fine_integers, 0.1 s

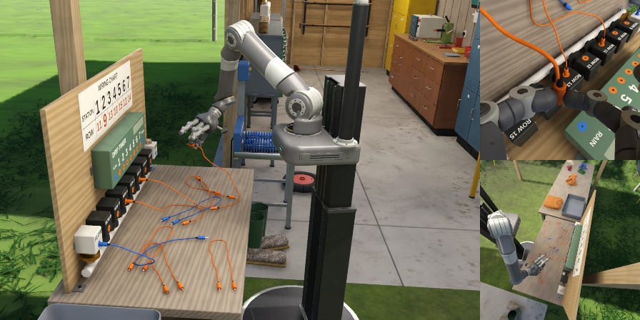R 482 -306 243, 61 50 -61, 20 65 73, 5, tips 0 -16 159, 30 94 176, 0 13 162, -30 95 177. Base. Camera 589 1739 1005, -15 -91 -38, -99 15 3
48167,-30590,24321,5995,23590,9610,548,0,-1558,15899,3034,9408,17643,0,1320,16153,-3034,9497,17663,0,0,0

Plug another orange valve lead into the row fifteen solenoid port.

50262,-34041,19746,5512,24207,8631,0,0,730,14196,3034,9322,17649,0,-2190,13255,-3034,9434,17673,10,0,-3
